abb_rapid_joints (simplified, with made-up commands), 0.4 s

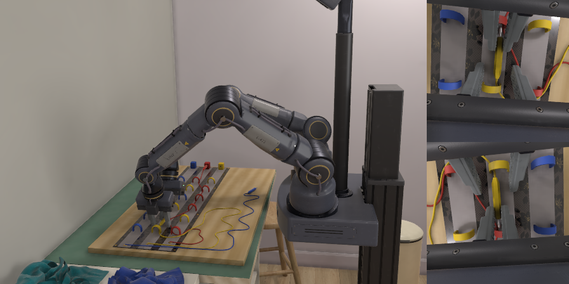R joints -18 73 23 63 -29 48 -44, 540 171 848, 1 37 -93, 100 -2 1, 10. L joints 15 47 7 83 -4 51 -100, 541 216 846, -1 -38 -93, -100 2 0, 40. Torso joints 508. Base. Camera 64 1595 1478, 20 -95 -25, -98 -20 -3
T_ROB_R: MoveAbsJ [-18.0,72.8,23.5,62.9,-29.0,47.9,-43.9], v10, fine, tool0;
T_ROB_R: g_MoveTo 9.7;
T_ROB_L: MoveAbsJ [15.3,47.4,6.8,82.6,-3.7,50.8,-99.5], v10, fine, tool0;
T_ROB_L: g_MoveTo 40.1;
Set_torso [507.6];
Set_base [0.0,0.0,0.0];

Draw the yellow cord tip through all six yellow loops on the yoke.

T_ROB_R: MoveAbsJ [-19.3,67.6,22.6,74.8,-30.2,41.6,-37.6], v150, fine, tool0;
T_ROB_R: g_MoveTo 0.7;
T_ROB_L: MoveAbsJ [17.2,41.2,7.2,94.0,-3.7,45.8,-100.2], v150, fine, tool0;
T_ROB_L: g_MoveTo 0.7;
